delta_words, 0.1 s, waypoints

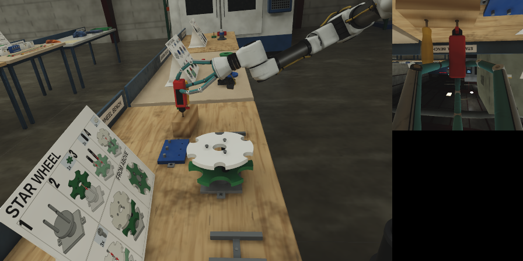R -83 310 1002, -92 37 16, -33 -46 -82, 44, tips 0 -30 201, 24 14 198, -24 14 198. Base. Camera 515, -4 45 89, 100 9 0

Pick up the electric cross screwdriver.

R down 1 tipaway 0 close 14t500513498i486492496m514492496 B500500500
